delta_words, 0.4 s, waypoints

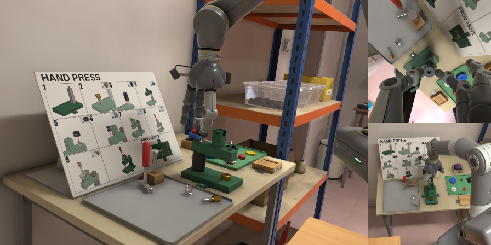R 68 196 894, 0 100 0, -22 0 98, 26, tips 0 -26 176, 30 94 176, 0 23 177, -30 95 176. Camera 343, 2 21 98, 100 -9 0

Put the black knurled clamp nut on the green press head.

R down 7 near 1 tipaway 0 close 14t500511497m500485495r500501499
